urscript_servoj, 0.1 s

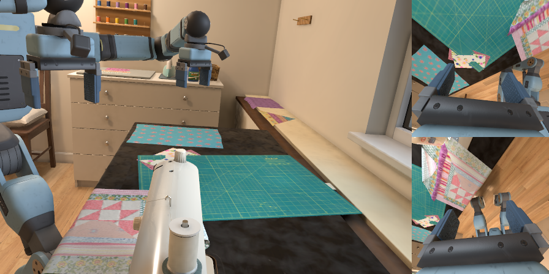R joints 100 10 -86 86 -81 96 -102, 566 49 328, 0 0 -100, 0 -100 0, 94. L joints 2 90 13 118 97 -103 29, 418 533 311, 0 0 -100, 0 -100 0, 94. Torso joints 218. Camera 1122 -212 447, -62 73 -29, 74 66 8
servoj([1.7370, 0.1658, -1.4983, 1.5050, -1.4135, 1.6807, -1.7873]) # right
rq_move(0) # right
servoj([0.0402, 1.5732, 0.2246, 2.0658, 1.7000, -1.8018, 0.5107]) # left
rq_move(0) # left
set_torso([0.218])

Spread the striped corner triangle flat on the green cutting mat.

servoj([0.0396, 1.5677, 0.2234, 2.0667, 1.6946, -1.8028, 0.5193]) # left
